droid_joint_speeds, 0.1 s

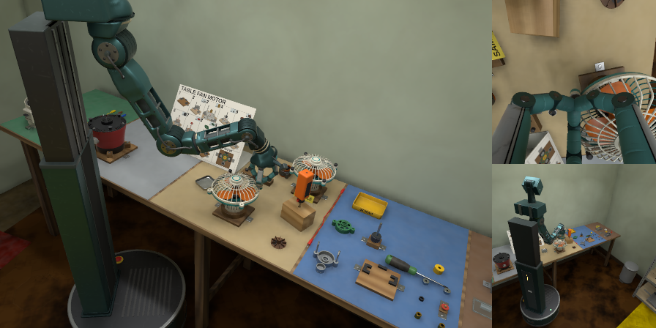R joints 10 22 91 13 -75 161, 557 -59 932, 1 0 -100, -98 -18 -1, 0, tips 0 -7 136, 6 4 135, -6 4 136. Torso joints 762. Base. Camera 325 -1122 1747, 13 82 -56, 99 -11 7

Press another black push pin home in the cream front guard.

[-0.03, 0.11, 0.34, 0.01, -0.38, 0.04, 0.87, 0.000, -0.072, 0.012, 0.060, 0.030, 0.022, -0.070, 0.050, 0.022, 0.002, 0.000, 0.000, 0.00]
